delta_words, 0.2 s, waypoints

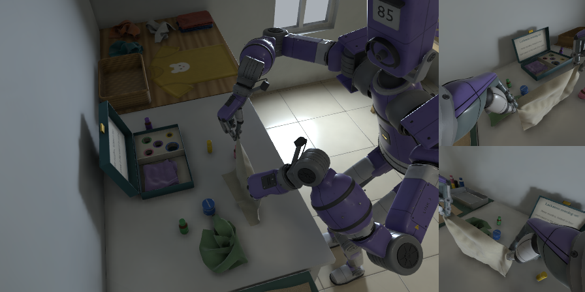R 17 770 779, 18 94 -29, -90 4 -43, 0, tips 13 41 125, 17 51 126, 7 45 63, -10 43 56. L 78 770 559, 0 94 35, 99 -4 9, 0, tips 11 -44 125, 20 -50 125, 6 -45 63, -10 -43 56. Base. Camera 971, -3 72 69, 100 5 0

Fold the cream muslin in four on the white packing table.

R right 14 down 12 away 4 tipright 1t504517493i503484493m500499501r500500500 L right 14 down 12 away 4 tipright 1t505486495i499514494m500500500r500500500 B500500500
